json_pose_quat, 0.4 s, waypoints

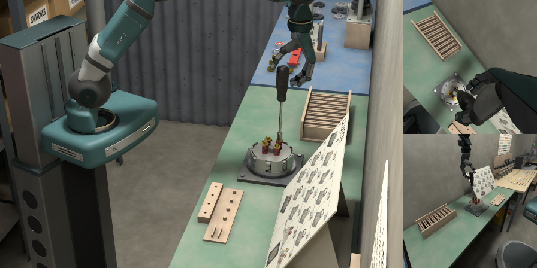R 460 334 303, -53 -28 -80, 70 37 -61, 54, tips 15 12 124, 24 81 125, 6 82 125. Base. Camera 1182 -1097 1041, -50 71 -50, 83 56 -2
{"arm": {"position": [0.460, 0.334, 0.303], "rotation": [0.164, -0.489, -0.812, 0.274], "gripper": 0.054, "thumb": [0.015, 0.012, 0.124], "index": [0.024, 0.081, 0.125], "middle": [0.006, 0.082, 0.125]}, "base": [0.000, 0.000, 0.000]}

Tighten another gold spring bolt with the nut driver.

{"arm": {"position": [0.457, 0.336, 0.303], "rotation": [0.026, -0.078, -0.945, 0.318], "thumb": [0.015, 0.013, 0.124]}, "base": [0.000, 0.000, 0.001]}
